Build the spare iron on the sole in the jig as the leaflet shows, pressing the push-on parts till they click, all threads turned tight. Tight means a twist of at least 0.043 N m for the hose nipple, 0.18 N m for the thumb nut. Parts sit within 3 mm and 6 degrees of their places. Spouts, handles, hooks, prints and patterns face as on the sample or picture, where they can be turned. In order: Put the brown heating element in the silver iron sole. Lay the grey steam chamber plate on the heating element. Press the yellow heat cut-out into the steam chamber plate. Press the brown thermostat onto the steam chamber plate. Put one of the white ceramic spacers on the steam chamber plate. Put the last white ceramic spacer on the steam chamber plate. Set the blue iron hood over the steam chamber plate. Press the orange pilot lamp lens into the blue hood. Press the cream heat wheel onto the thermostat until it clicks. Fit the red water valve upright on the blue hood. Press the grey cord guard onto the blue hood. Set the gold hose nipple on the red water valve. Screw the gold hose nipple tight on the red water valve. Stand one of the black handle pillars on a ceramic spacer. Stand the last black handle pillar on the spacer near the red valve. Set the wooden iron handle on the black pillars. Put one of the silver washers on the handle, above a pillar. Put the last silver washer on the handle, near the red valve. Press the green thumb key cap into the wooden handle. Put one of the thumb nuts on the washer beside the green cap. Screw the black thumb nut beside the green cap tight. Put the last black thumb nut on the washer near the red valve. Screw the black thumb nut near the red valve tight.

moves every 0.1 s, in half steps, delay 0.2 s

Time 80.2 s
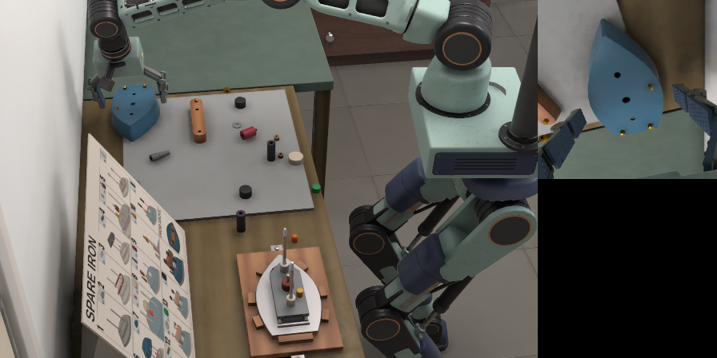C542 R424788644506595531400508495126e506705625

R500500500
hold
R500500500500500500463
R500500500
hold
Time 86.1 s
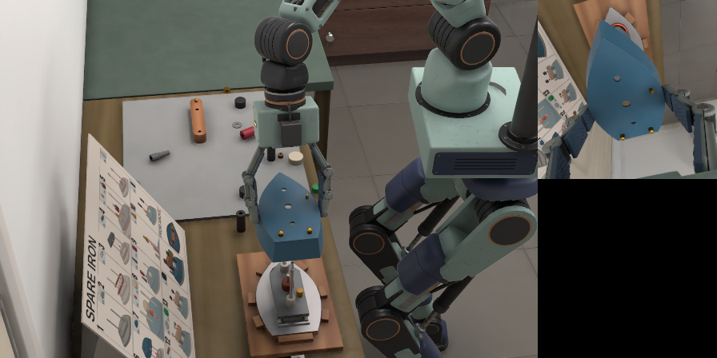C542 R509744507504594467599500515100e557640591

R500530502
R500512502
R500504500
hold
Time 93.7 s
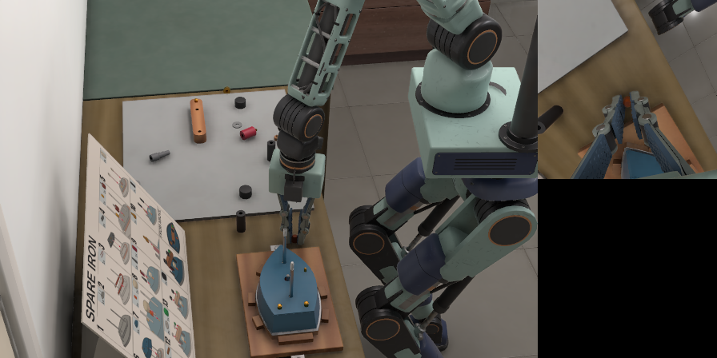C542 R513793548500600501599500484012e546649579

R500454500
R500436498500498500500
R501428492500496500500
R502428482500492500500
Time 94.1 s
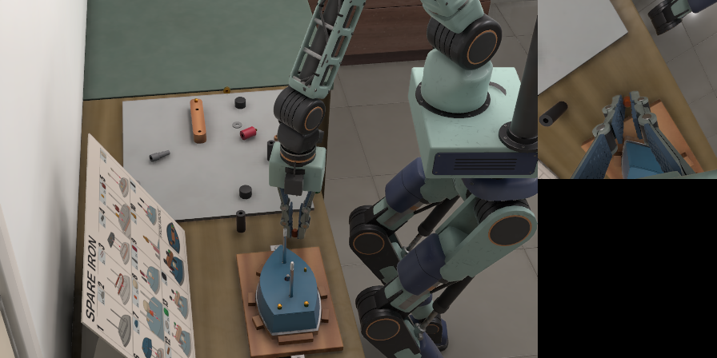C542 R513786547500600500599500484012e552644583

R504436459500484498500
R506442439502476498500
R508450421502468500500
R511454410500464500500
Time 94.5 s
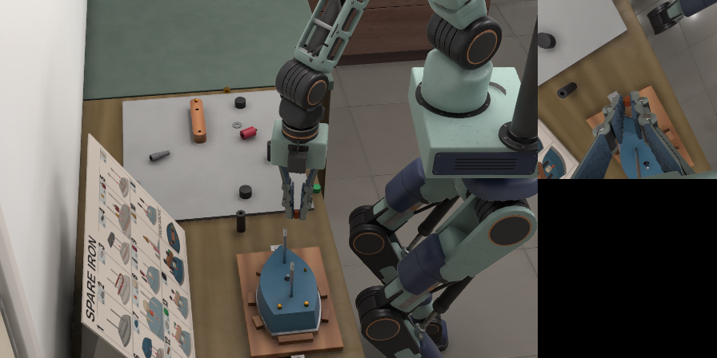C542 R514771541500600500600500493012e559640585

R509458411500464500500
R508464415500466500500e488514477
R507484431500474500500e482516478
R506510453500482500500
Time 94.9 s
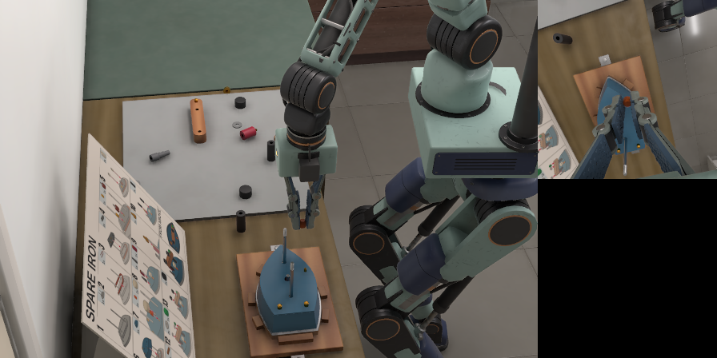C542 R516761523500600501598500519012e558642580

R503536474498490500500
R501550490498496500500
R500544500
R500530500
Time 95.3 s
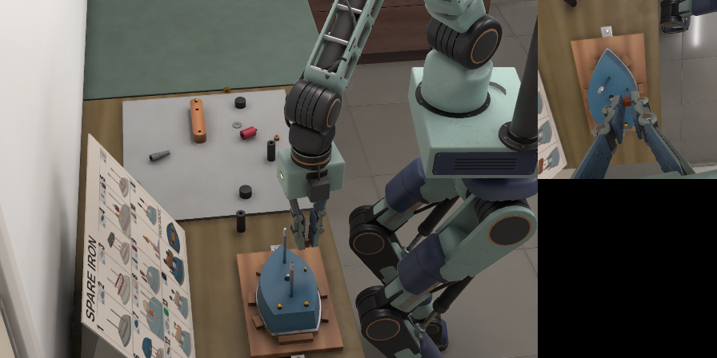C542 R517765514499600502595500530012e554646575

R500514500
hold
hold
hold
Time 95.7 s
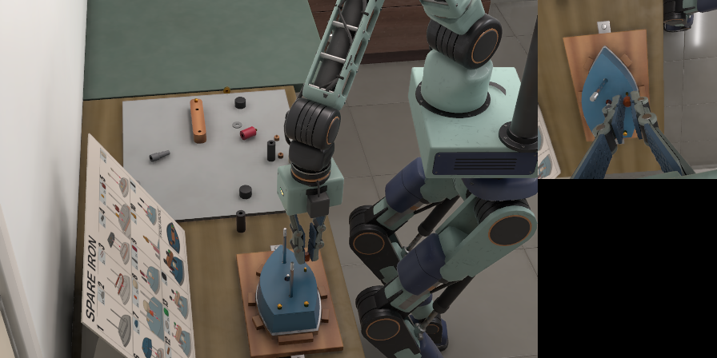C542 R517770514499600501595500530012e552648574

R500508500
R500518500
R500526500
R500528500
R500522500
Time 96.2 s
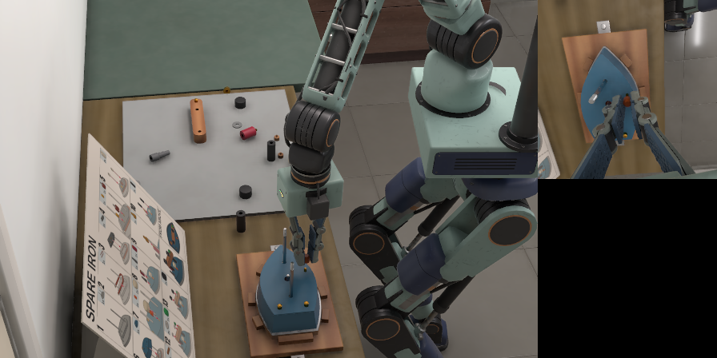C542 R517773514500600501595500530012e551649572

R500516500
R500510500
R500506500
hold
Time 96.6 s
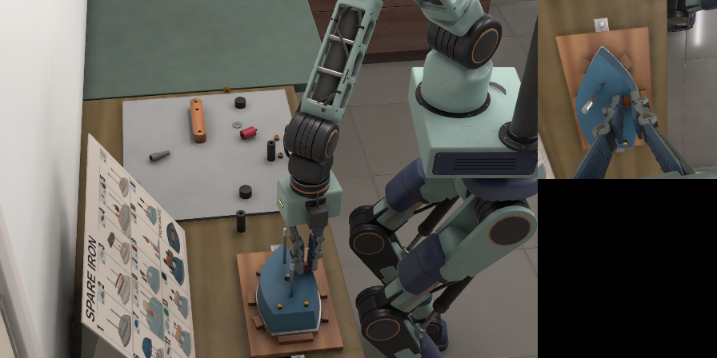C542 R517777514500600501595500530012e550651571

R500502500
hold
hold
R500504500
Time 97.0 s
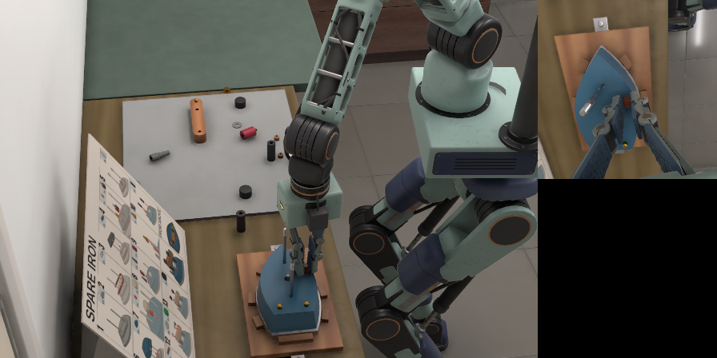C542 R517778514499600501595500530012e550651571

R500508500
R500512500
R500518500
R500522500
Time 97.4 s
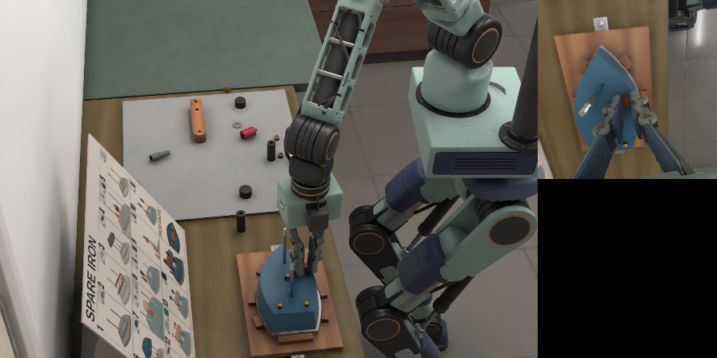C542 R517778514499600501595501530012e550651570

R500524502
hold
hold
R500520500
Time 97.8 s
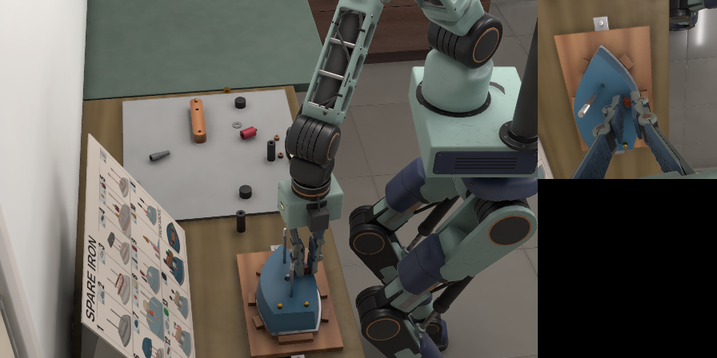C542 R517778514499600501595501531012e550651570

R500514500
R500508500
R500500502
R500496502
R500492500
hold
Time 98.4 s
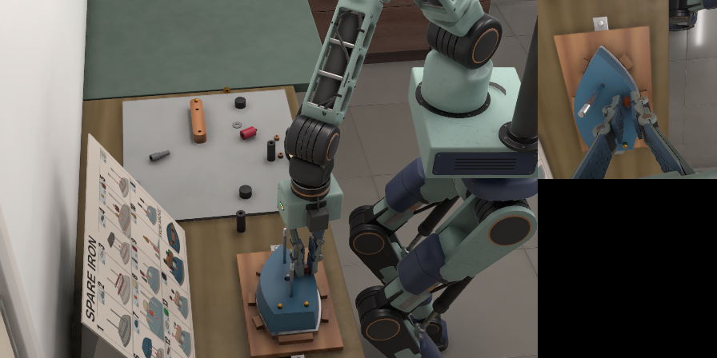C542 R517778514499600501595500530012e550651571

hold
R500498500
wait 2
R500502500
R500504500500500500510
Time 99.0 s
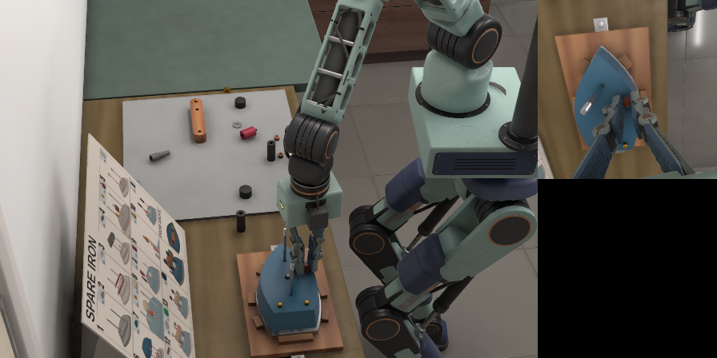C542 R517777514500600501595500530012e550650571

R500504500500500500509
hold
hold
R500498500
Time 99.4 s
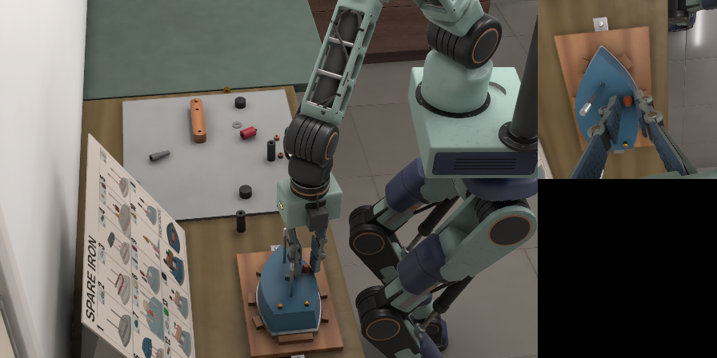C542 R517778514500600501595500530022e550651571

R500488500
R500472500
R500448500
R500428500
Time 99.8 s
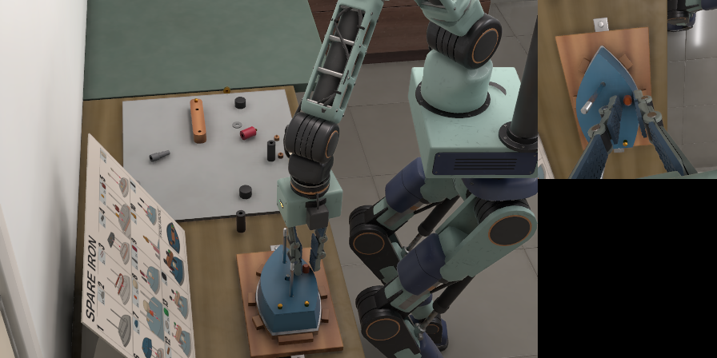C542 R517775514500600501595500530021e551649572

R500416502
R499418506500496500500
R500434522500492500500
R500464544500486500525
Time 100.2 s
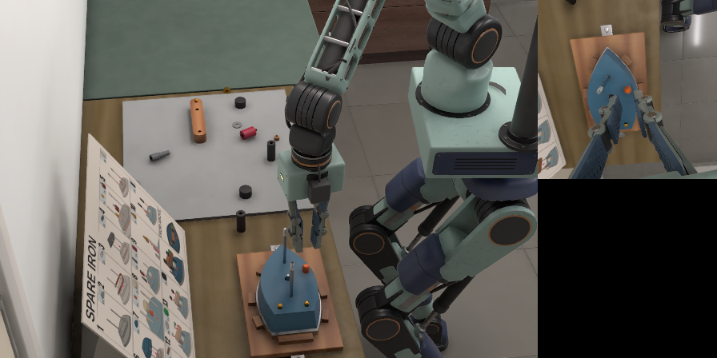C542 R517758514499600501595501531021e557643578

R499496568502478498500
R496518585502470498500
R497530593500468500500
R497534597500466500500
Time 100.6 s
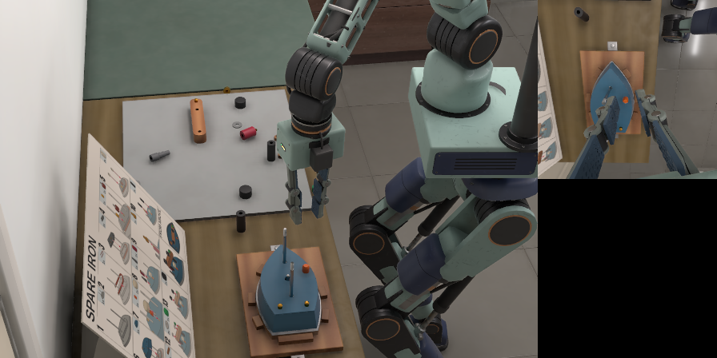C542 R516755528500600501589500546041e562639586

R497534597500466500500
R497534595502466500500
R499532597502468500500
R497532597500468500500e501494536
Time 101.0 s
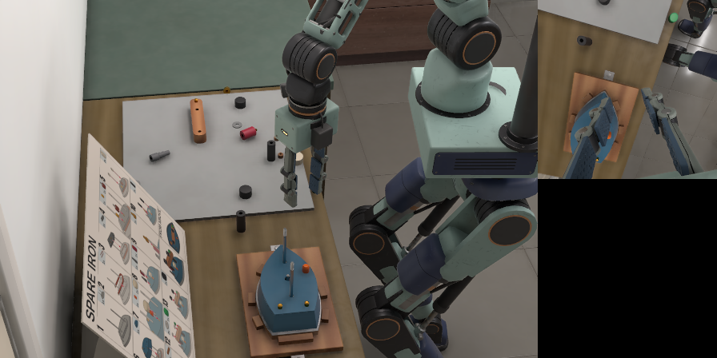C542 R516762549499600500574500567046e565636595

R498534599500466500500e497496536
R497534597502466500500e497498530
R499534597502466500500e497500526
R497534597502466500500
